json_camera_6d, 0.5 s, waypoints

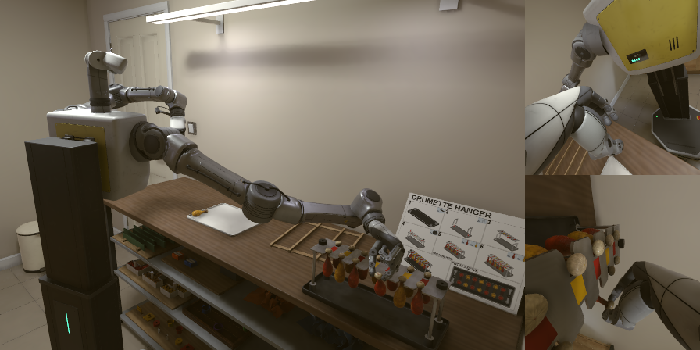R 324 274 945, -49 75 -44, 80 19 -57, 7, tips 16 34 134, 17 65 135, 7 48 68, -11 46 60. L -377 -108 1482, -2 96 27, -26 -27 93, 35, tips 14 -25 134, 25 -77 136, 7 -76 135, -11 -44 71. Base. Camera 691, 2 -96 -27
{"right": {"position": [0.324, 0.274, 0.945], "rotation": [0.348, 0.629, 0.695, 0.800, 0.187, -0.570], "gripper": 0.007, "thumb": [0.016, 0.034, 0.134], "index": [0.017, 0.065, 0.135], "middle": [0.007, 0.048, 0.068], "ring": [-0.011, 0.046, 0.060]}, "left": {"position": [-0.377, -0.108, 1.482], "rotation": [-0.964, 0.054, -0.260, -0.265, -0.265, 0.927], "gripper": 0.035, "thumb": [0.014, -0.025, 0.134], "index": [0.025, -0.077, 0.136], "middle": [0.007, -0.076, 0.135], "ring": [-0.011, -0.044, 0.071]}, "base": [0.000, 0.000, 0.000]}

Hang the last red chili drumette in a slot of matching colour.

{"right": {"position": [0.330, 0.274, 0.948], "rotation": [0.349, 0.627, 0.697, 0.806, 0.178, -0.564], "gripper": 0.000, "thumb": [0.016, 0.042, 0.132], "index": [0.018, 0.058, 0.133], "middle": [0.007, 0.048, 0.068], "ring": [-0.011, 0.046, 0.060]}, "left": {"position": [-0.378, -0.108, 1.481], "rotation": [-0.964, 0.055, -0.260, -0.265, -0.264, 0.927], "gripper": 0.035, "thumb": [0.014, -0.025, 0.134], "index": [0.025, -0.077, 0.136], "middle": [0.007, -0.076, 0.135], "ring": [-0.011, -0.043, 0.070]}, "base": [0.000, 0.000, 0.000]}
